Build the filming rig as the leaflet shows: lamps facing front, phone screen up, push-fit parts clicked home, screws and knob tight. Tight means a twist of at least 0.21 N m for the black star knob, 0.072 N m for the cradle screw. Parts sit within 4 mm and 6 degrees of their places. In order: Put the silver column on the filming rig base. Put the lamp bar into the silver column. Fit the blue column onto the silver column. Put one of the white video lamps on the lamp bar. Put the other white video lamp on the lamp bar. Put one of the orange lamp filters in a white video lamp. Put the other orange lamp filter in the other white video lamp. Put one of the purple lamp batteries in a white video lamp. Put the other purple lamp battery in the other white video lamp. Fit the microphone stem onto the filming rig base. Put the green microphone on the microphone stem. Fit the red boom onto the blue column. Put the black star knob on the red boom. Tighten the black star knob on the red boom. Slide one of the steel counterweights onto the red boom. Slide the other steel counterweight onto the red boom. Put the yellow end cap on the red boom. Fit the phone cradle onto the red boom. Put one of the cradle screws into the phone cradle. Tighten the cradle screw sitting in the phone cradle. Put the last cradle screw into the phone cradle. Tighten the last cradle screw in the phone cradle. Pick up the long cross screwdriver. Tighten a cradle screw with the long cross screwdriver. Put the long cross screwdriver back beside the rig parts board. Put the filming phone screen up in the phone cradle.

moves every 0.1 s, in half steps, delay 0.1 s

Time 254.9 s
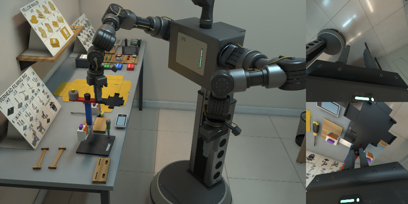C530 R444680562500600500572500430015e460596621 L563688479500600500421500439042e622603481

R501500502500372500500
R500500500500370500500
R498500501500370500500
R500498500500370500500e506490500
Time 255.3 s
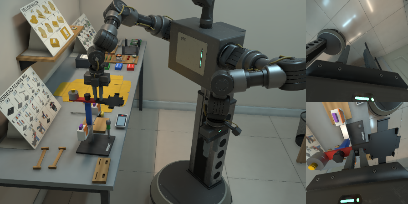C530 R444680562500600500600500510015e463592621 L563688479500600500421500439042e622603481

R501498502500370500500e500498503
R500500500500370500500e497504503
R498500501500370500500e498502501
R500500500500370500500
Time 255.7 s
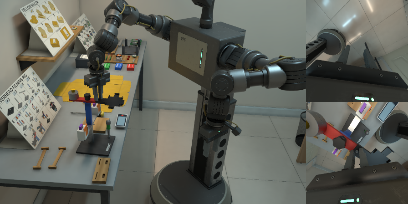C530 R444680562500600500557500582015e463592621 L563688479500600500421500439042e622603481

R501500502500370500500e500496500
R501500502500370500500e500498500
R500500500500370500500e496506501
R500500500500372500500
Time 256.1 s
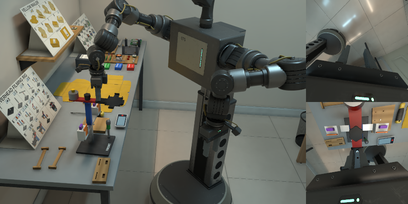C530 R444680562500600500473500596015e463591621 L563688479500600500421500439042e622603481

R500500500500372500500e500500500
R500498500500370500500e498500501
R500500500500370500500e496506501
R498500501500370500500e498502501
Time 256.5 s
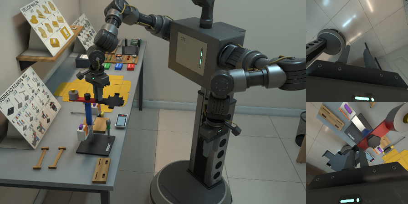C530 R444680562500600500410500543015e463591621 L563688479500600500421500439042e622603481

R498502501500368500500e500500500
R500498500500370500500e500498500
R500498500500370500500e502498499
R501500502500370500500e502498499
